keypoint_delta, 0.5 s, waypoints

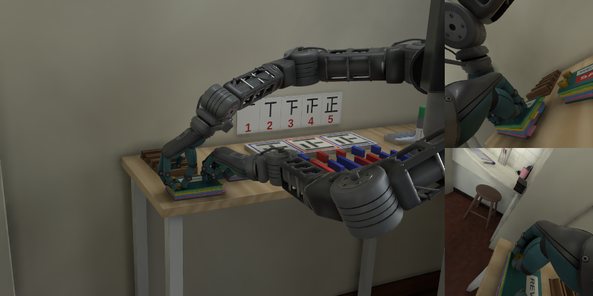R -99 501 1281, 0 100 -1, -97 -1 -24, 10, tips 15 35 123, 23 58 124, 6 63 125, -10 40 62. L -24 505 1332, -58 74 34, 63 67 -38, 0, tips 15 -49 122, 25 -50 126, 7 -51 127, -10 -41 62. Base. Camera 541, 0 30 95, 100 -2 0

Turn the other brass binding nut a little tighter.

R501501500488500482513501520t504519493i499493498m500486494r500501495 L500505499502501499501502499t500500500i497507498m500506497r500500500 B500500500
